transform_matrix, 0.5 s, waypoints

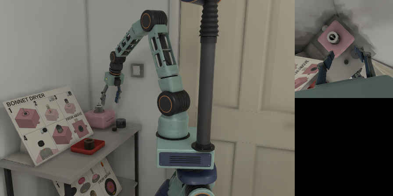R 383 -399 163, 23 -27 -93, -76 -65 0, 80. Base. Camera 87 1095 527, 5 -97 -22, -100 -5 0
matrix: 0.603 -0.764 0.231 0.383 -0.714 -0.646 -0.270 -0.399 0.356 -0.002 -0.935 0.163; gripper: 0.080
base: 0.000 0.000 0.000

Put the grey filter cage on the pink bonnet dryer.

matrix: 0.553 -0.807 0.209 0.310 -0.754 -0.591 -0.287 -0.388 0.355 0.001 -0.935 0.103
